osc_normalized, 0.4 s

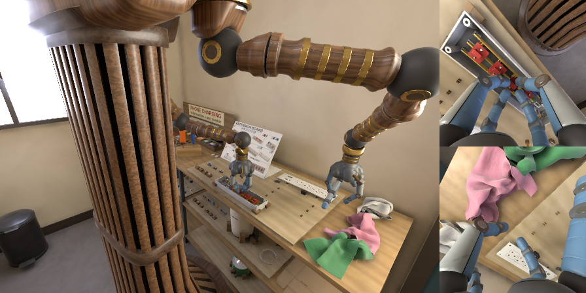R 541 -571 122, -2 0 -100, 24 97 0, 32, tips 0 -26 179, 146 0 158, 0 26 179, -142 0 161. L 406 -127 53, 0 0 -100, -98 18 0, 22, tips 0 21 179, 21 0 179, 0 -21 179, -21 0 179. Camera -393 -626 677, 72 58 -37, 63 -78 0

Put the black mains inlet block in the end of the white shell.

[0.238, 0.485, -0.063, 0.007, 0.023, -0.037, 0.67, 0.000, 0.000, 0.000, 0.000, 0.000, 0.000, 0.000, 0.000, 0.000, 0.000, 0.000, 0.000, 0.031, 0.158, 0.176, 0.000, 0.000, 0.000, 0.76, 0.000, 0.000, 0.000, 0.000, 0.000, 0.000, 0.000, 0.000, 0.000, 0.000, 0.000, 0.000]
